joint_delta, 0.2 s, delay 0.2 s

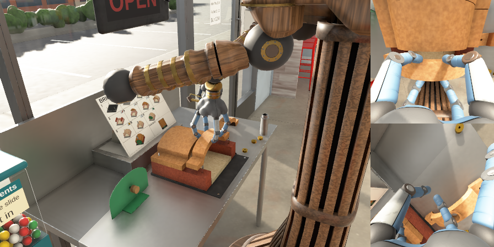R joints 69 93 -123 122 58 -53 -119, 580 -374 141, 26 1 -97, -96 -5 -26, 16, tips 0 -18 179, 146 0 157, 0 18 179, -145 0 158. L joints 25 76 -110 137 62 -89 -110, 375 -2 184, 7 0 -100, 70 -71 5, 74, tips 0 48 179, 47 1 178, -2 -45 178, -46 -1 178. Torso joints 452. Base. Camera -125 1025 787, 47 -77 -43, -86 -50 -4

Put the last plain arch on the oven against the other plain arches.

Rt500500500i500500500m500500500r500500500 L498492486493491504500485t499483494i480488493m513522491r520513492
